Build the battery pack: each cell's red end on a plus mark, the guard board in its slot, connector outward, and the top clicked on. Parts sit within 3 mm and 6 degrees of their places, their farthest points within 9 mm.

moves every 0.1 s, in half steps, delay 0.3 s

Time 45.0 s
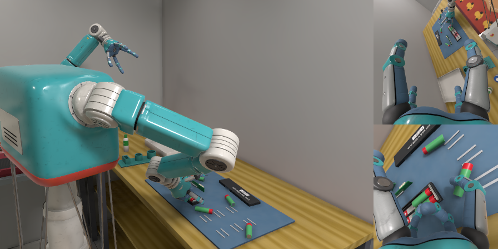C515 R509643511559570540445571456067t500402606i543500623m500483579r458500623e524570446 L427526621566557452430525433126t500573623i573500623m500427623r427500623e346546622

R500492498r496500502
R501478496498498500500
R506466489500482500500r497500500
R512464473502466500500r501500499
R520472462502456500500r503500499
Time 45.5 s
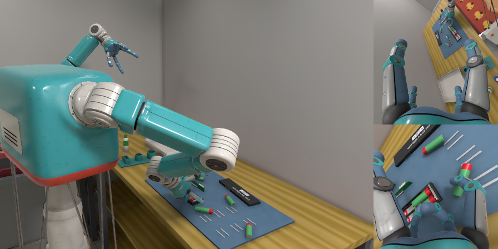C515 R509642510559571540445571456067t500402606i543500623m500483579r455500624e524570445 L427526621566557452430525433126t500573623i573500623m500427623r427500623e346546622

R522484457504452503500
R522492457503450505500
R521496454501452504500
R518498460501462504500
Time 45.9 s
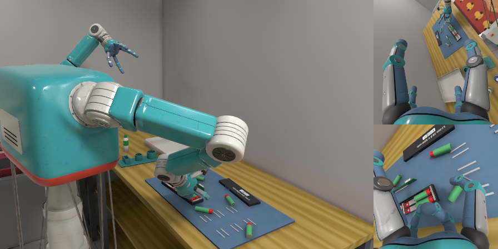C515 R512636504543570557459571443067t500402606i543500623m500483579r456500624e527555429 L427526621566557452430525433126t500573623i573500623m500427623r427500623e346546622

R512500469500476502500
R506500485500488502500
R501498496
hold
